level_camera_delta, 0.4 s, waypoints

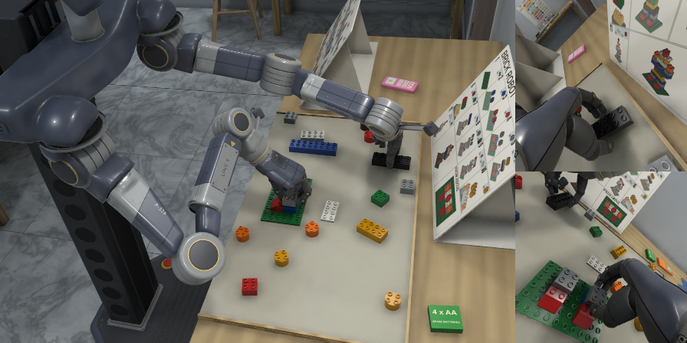R -8 918 932, 0 100 0, 96 0 -27, 25, tips 15 27 124, 24 68 125, 7 68 125, -10 43 56, -22 42 51. L 259 944 1077, 0 100 0, -31 0 -95, 43, tips 15 -17 124, 24 -76 125, 6 -76 125, -10 -41 66, -21 -39 60. Base. Camera 976, -6 67 74, 100 9 0

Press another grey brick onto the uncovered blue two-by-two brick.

R500509500500498499486t504532486i497482495m499483494r500500500l501499500 L500502500500500500501t500500500i500500500r500500500l501500499 B500500500
